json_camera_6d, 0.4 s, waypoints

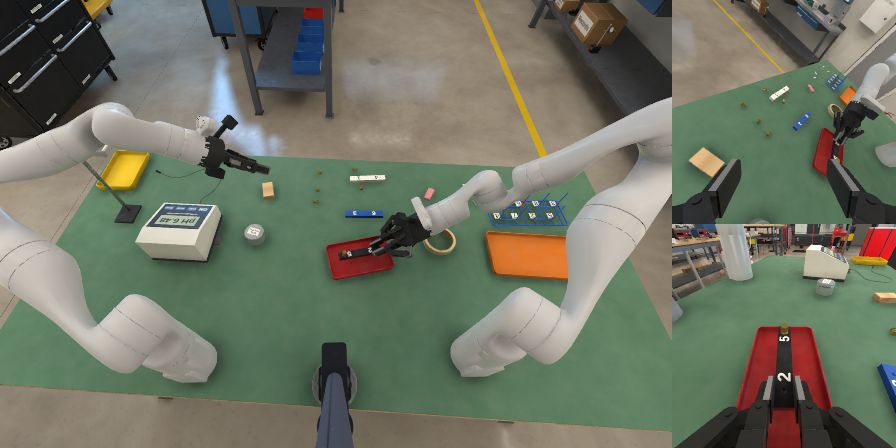R 123 62 873, -82 45 36, -21 -81 54, 19. L -203 -150 813, 75 15 65, 58 34 -74, 85. Camera 814, 0 -56 -83
{"right": {"position": [0.123, 0.062, 0.873], "rotation": [-0.538, -0.365, -0.760, -0.214, -0.813, 0.542], "gripper": 0.019}, "left": {"position": [-0.203, -0.150, 0.813], "rotation": [0.328, -0.929, -0.171, 0.575, 0.340, -0.744], "gripper": 0.085}}

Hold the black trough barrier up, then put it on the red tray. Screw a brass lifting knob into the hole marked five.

{"right": {"position": [0.124, 0.074, 0.892], "rotation": [-0.536, -0.367, -0.760, -0.212, -0.813, 0.542], "gripper": 0.000}, "left": {"position": [-0.203, -0.150, 0.813], "rotation": [0.328, -0.929, -0.171, 0.575, 0.340, -0.744], "gripper": 0.085}}
